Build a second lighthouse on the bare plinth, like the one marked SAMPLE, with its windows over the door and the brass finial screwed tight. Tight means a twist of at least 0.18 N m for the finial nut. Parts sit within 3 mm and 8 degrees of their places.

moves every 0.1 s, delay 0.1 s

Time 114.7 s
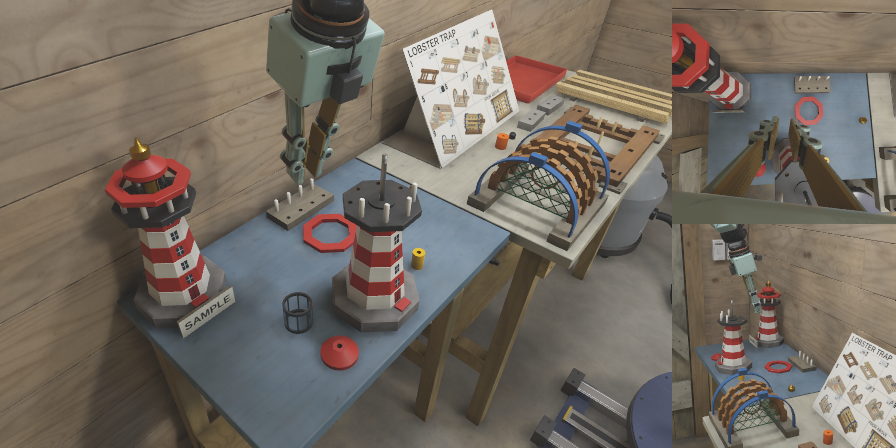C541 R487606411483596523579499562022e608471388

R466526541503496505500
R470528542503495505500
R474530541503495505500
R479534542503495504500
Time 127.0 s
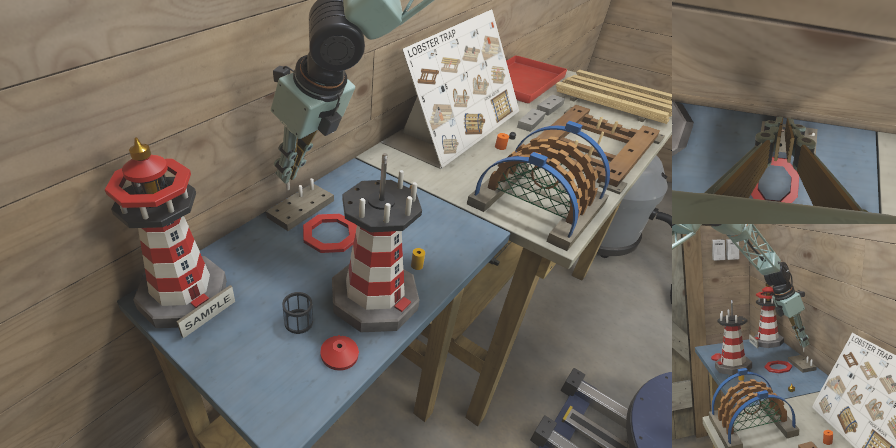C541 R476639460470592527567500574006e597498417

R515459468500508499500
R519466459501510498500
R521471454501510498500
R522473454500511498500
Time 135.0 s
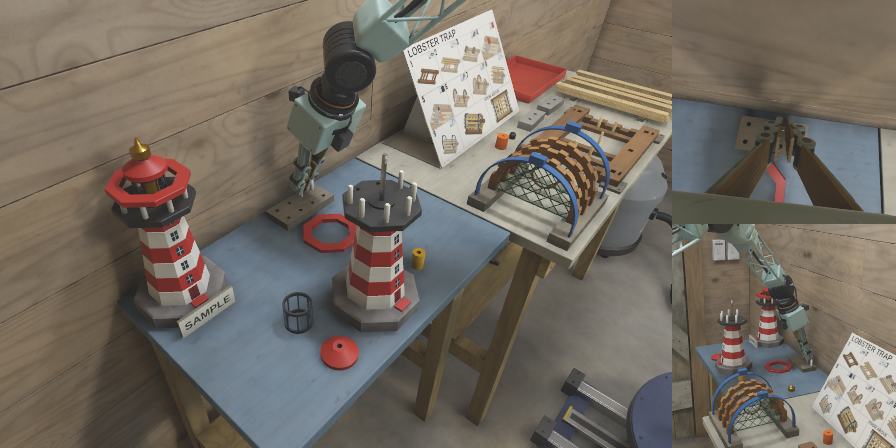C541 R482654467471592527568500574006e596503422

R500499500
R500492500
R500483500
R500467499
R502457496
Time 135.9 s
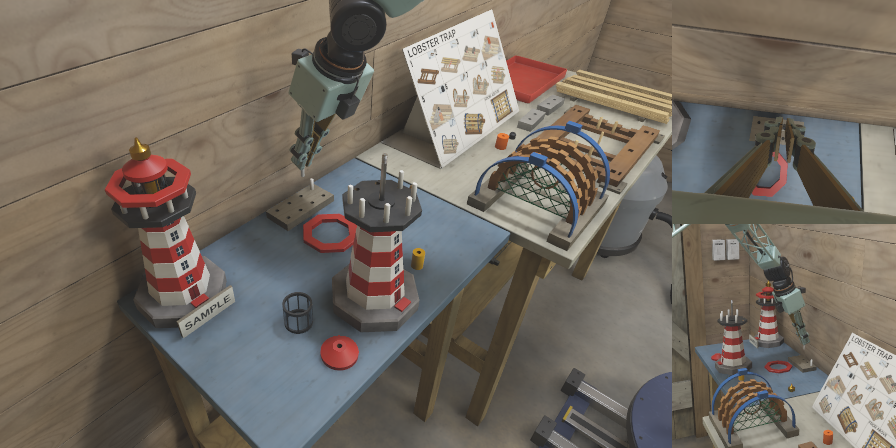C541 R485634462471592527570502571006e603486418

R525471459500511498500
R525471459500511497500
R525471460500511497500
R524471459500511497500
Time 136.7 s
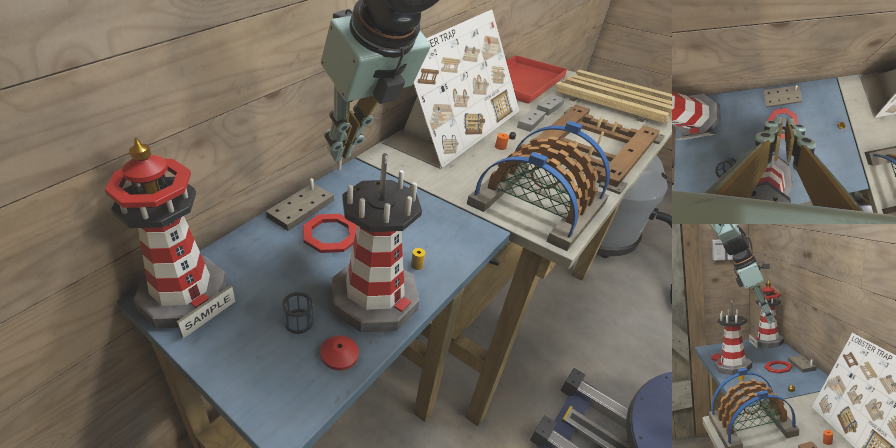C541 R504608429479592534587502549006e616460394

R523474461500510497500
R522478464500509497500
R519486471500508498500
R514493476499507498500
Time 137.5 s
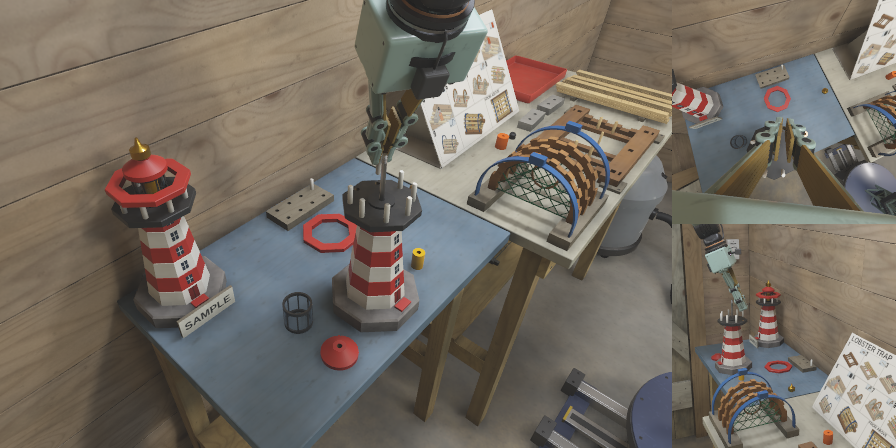C541 R518596407488592538595500530006e624451379

hold
hold
hold
hold
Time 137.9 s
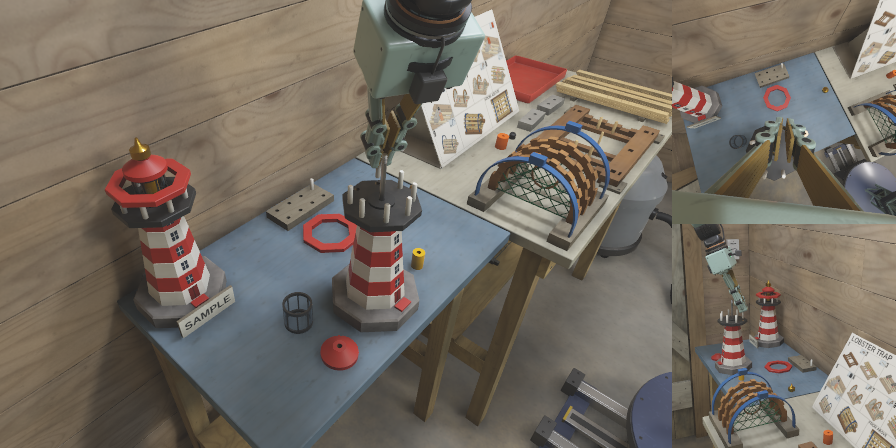C541 R518597407489592537595499530006e624451380

R500501500
R500503500
R500505500
R500506500
R500506500
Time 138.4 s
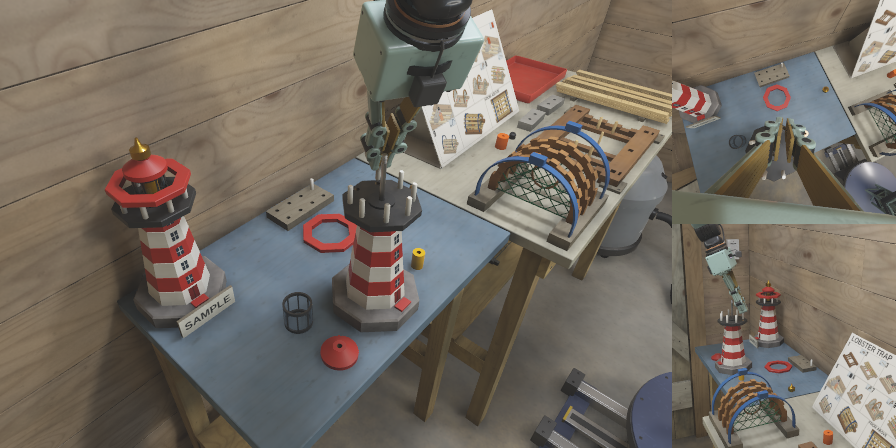C541 R518599407489592537595499530006e623452380

R500506500
R500506500
R500506500
R500505500
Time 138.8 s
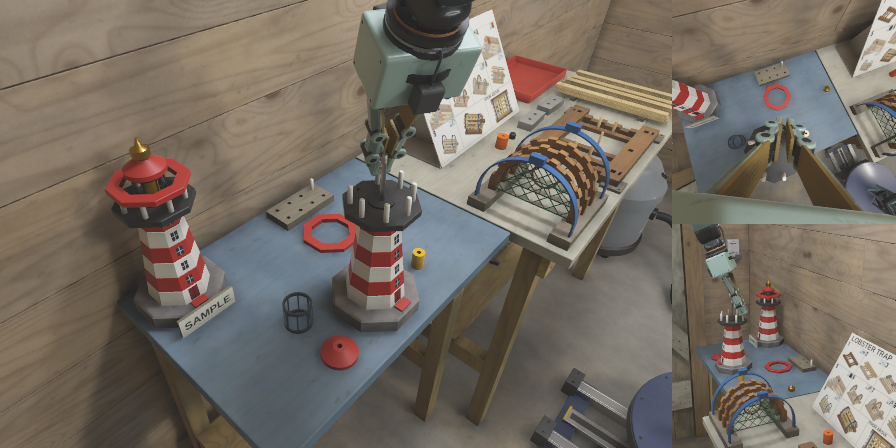C541 R518601406489592537595499530006e622453380

R500504500
hold
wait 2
R500500500500500500515
hold
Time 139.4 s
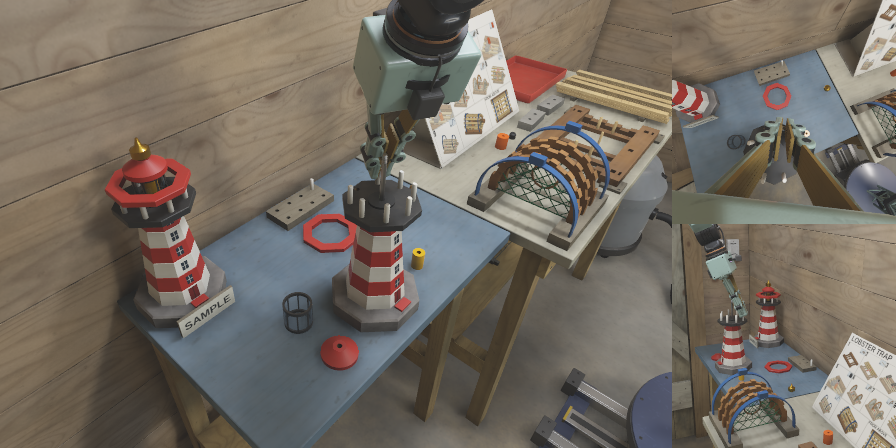C541 R518602406489592537595499530006e622454379

hold
hold
R500498500
R500492500
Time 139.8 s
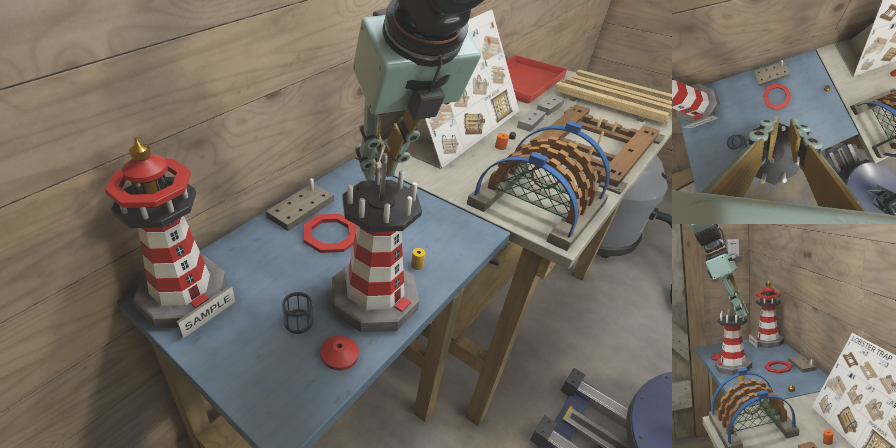C541 R518603406489592537595499530022e621454379

R499486503500499500500
R493490517500496500500
R485501534500493500500
R480517544500491500500
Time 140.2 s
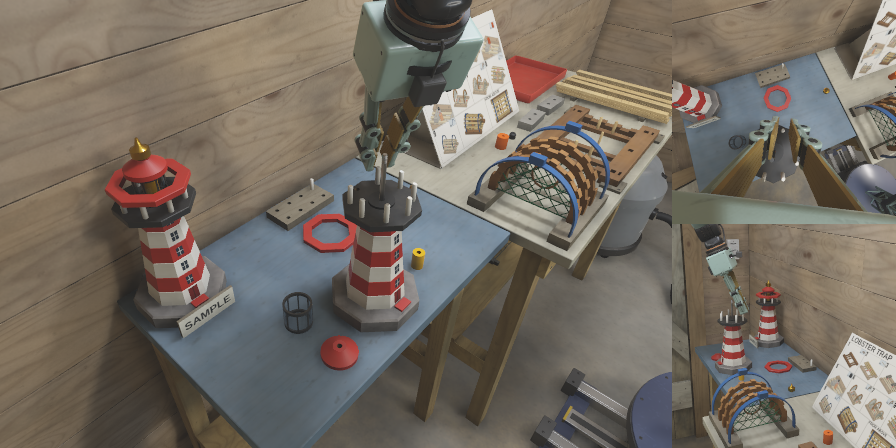C541 R517598409488592537595500532022e623452381

R479527545500490501500
R480531544500490501500
R480532545500489502500
R480532545500489502500
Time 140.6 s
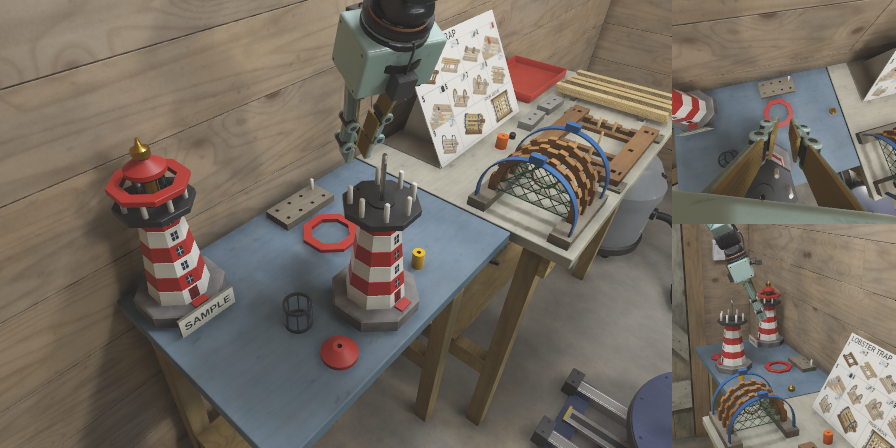C541 R509607427484592535590498544022e617459392

R480532544500489502500
R479532544500490502500
R480533544500490502500
R479532545501490502500
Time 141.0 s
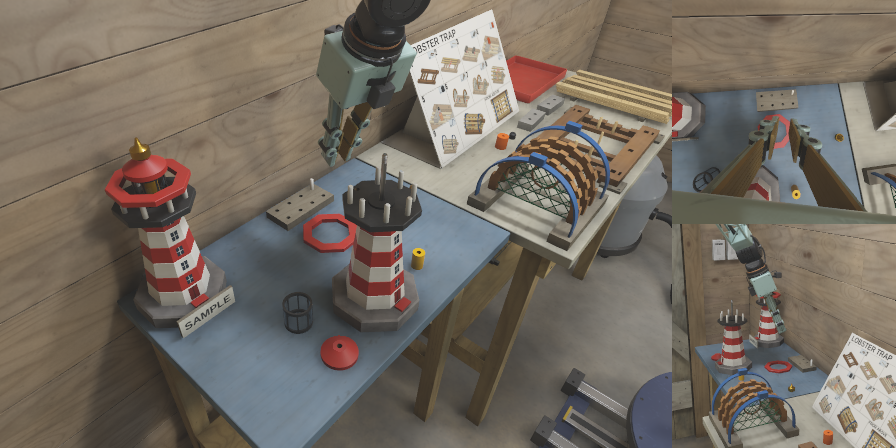C541 R501621445480593532582499557022e610470405

R479531544501489503500
R481531541500490503500
R483530538500491502500
R485528532501492502500
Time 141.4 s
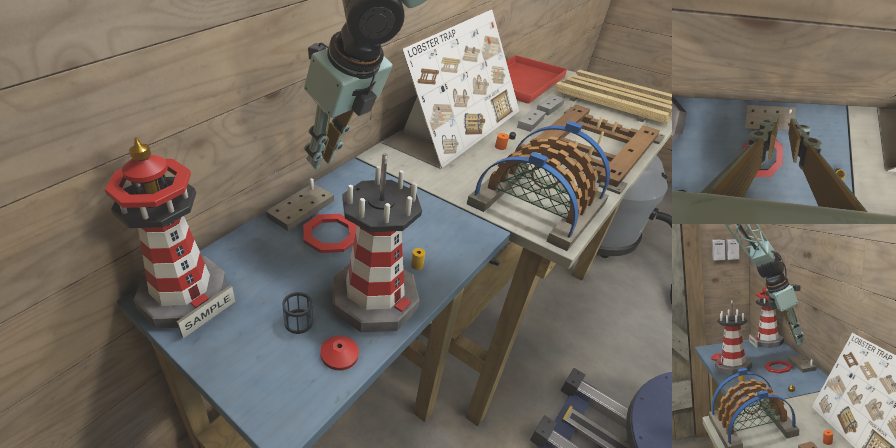C541 R493633463475593528574499568022e605482418

R488527525501494502500
R493522516
R496518508500498502500
R499510501
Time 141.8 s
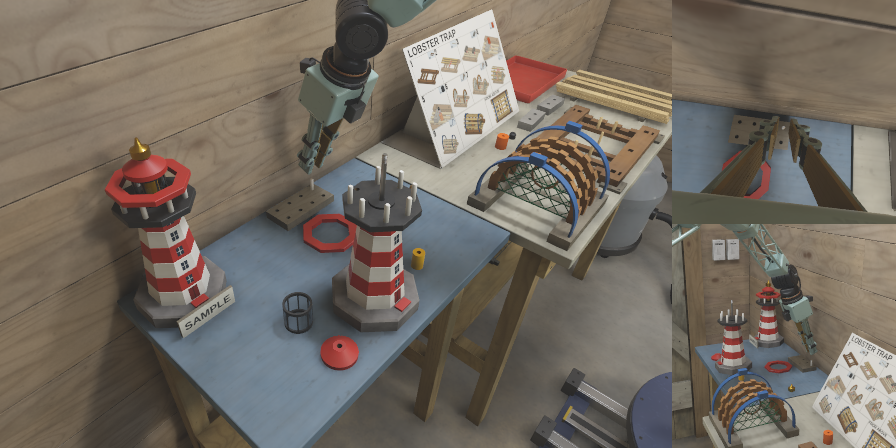C541 R489644474473593526568499573022e601493426

hold
R500500499501500501500
R500500500
hold
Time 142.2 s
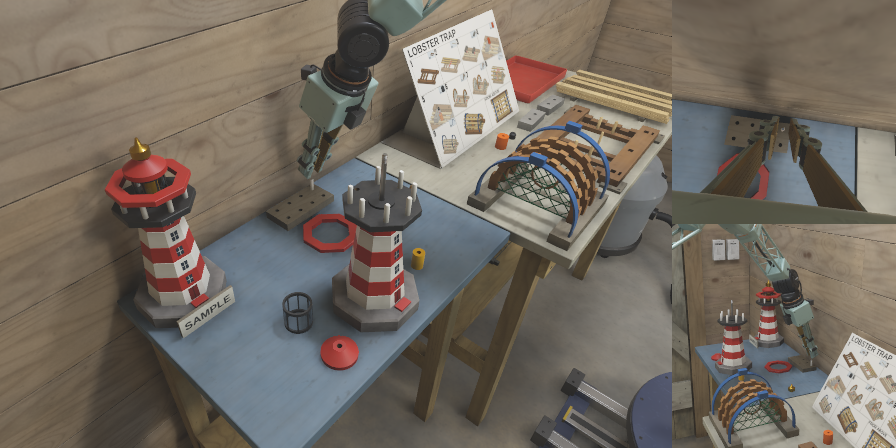C541 R488647474472592526567500574022e601494426

R500502500
R500508500
R500515500
R500519500
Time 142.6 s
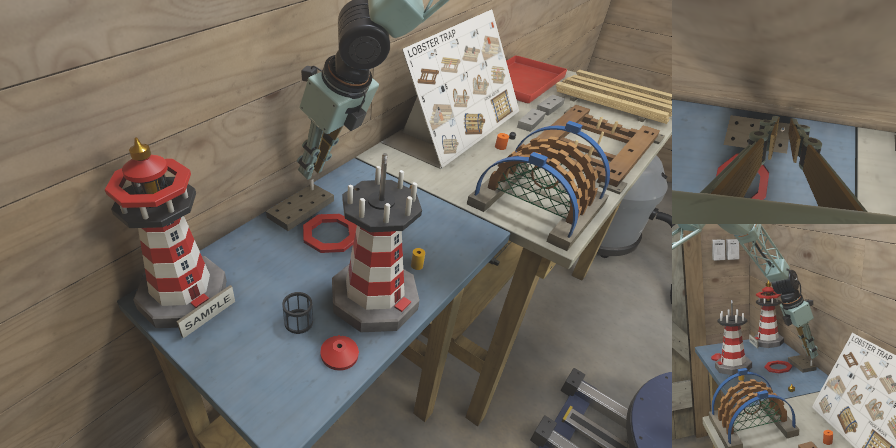C541 R488648474471592526567500574022e600495426

R500517500
R500509500
R500503500
hold
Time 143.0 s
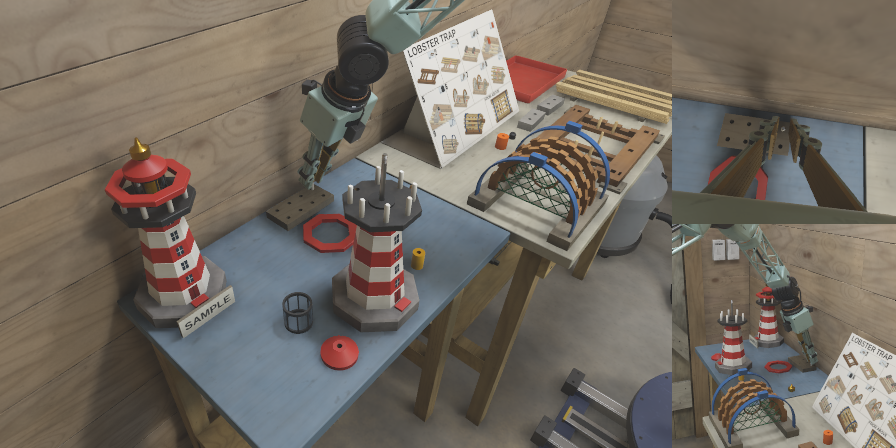C541 R488654474472592526567500574022e599499427

hold
R500501500500500500478
hold
hold
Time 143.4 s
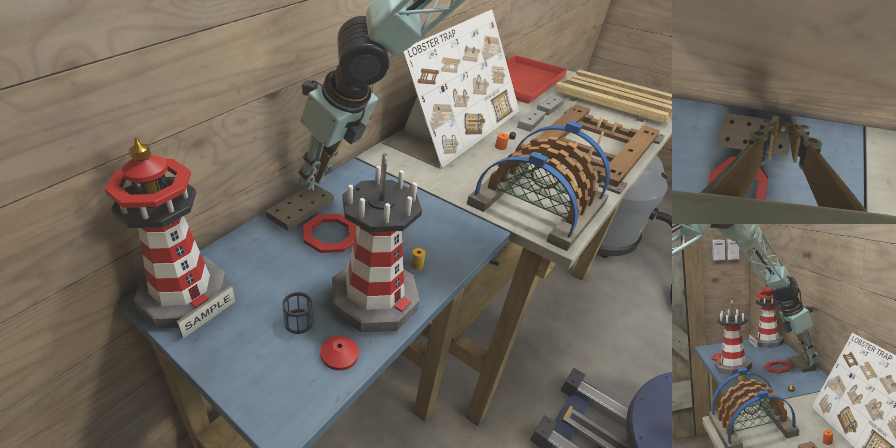C541 R488654474471592526567500574022e599499427

hold
hold
hold
R500498500
R500492500
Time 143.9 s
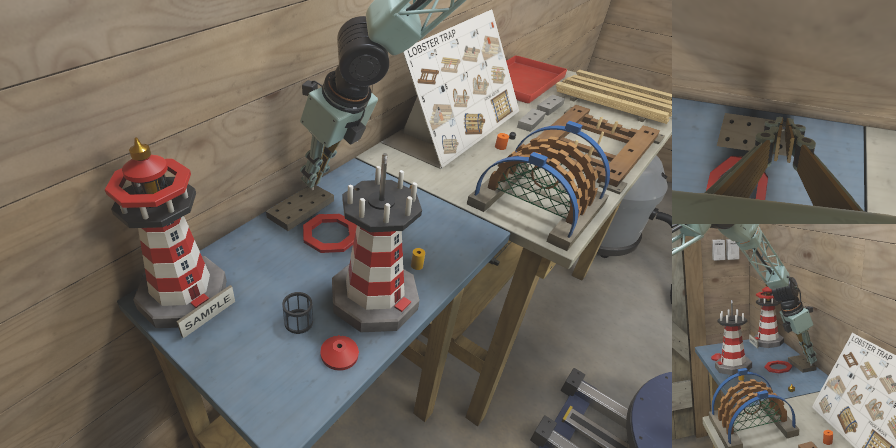C541 R488654474471592526567500574006e599499427

R500482499
R500466498500501500500
R501454495500503500500
R506452483499511499500
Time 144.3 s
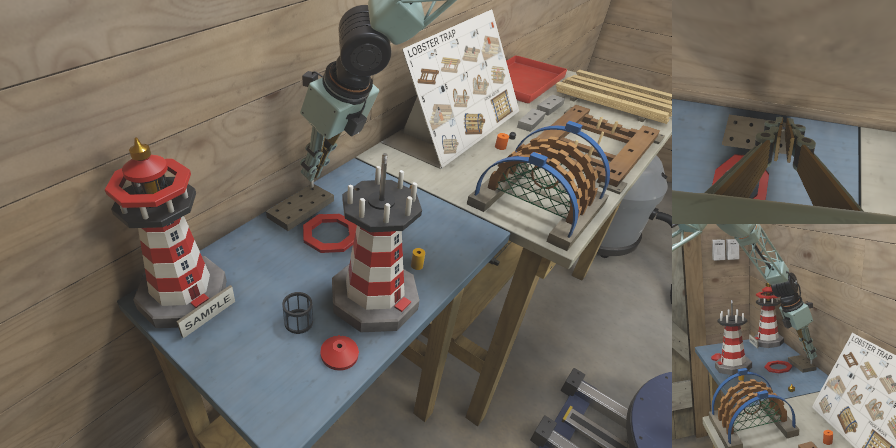C541 R488647474471592527568500574006e601494426

R510458469499520499500
R512465459500527498500
R513468454501530498500
R514471453501531497500
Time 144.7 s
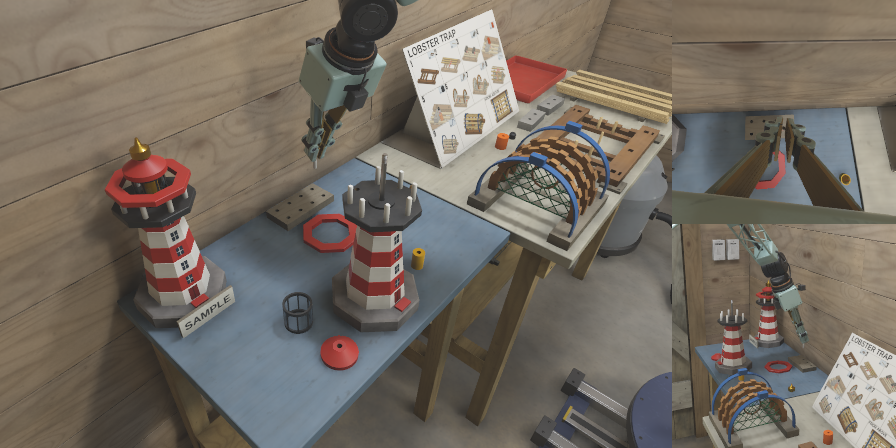C541 R492629463476592531583503556006e605482416

R514472453501531497500
R514471453500531497500
R514471452500531498500
R515472452500531498500
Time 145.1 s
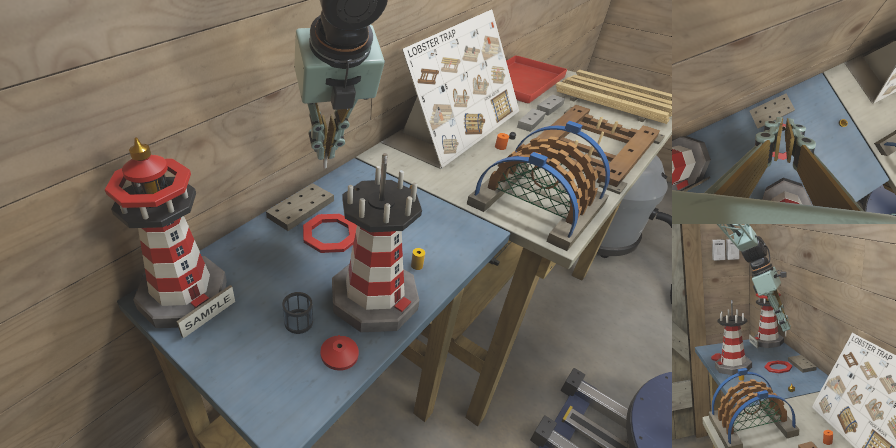C541 R497617444492592538599502517006e604478401

R515472451500531497500
R515472452500531497500
R515473452499531497500
R514475455499529498500
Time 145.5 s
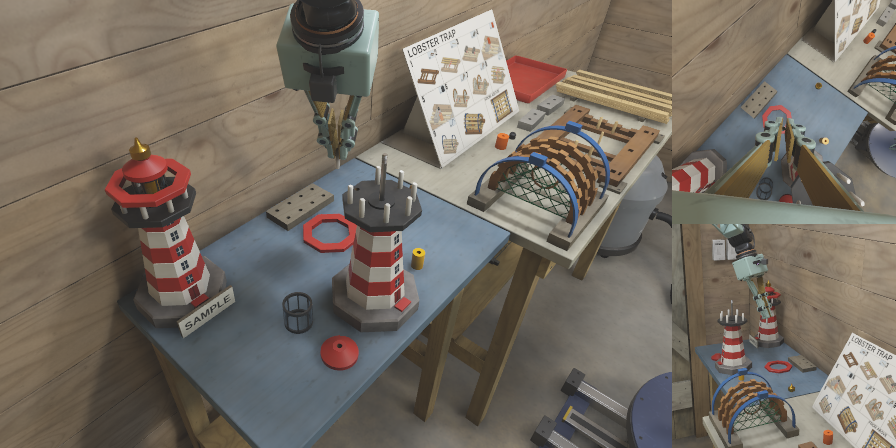C541 R503605424508592538597502474006e603478389

R513478458499527498500
R511486464499523497500
R509494471499519497500
R505503483499512498500
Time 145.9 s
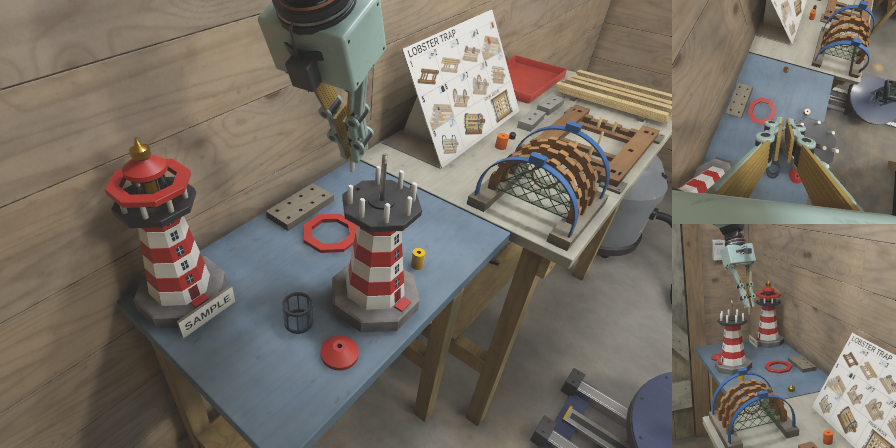C541 R508596407521592532581502441006e602481382

R503508493
R500507499499502499500
hold
hold
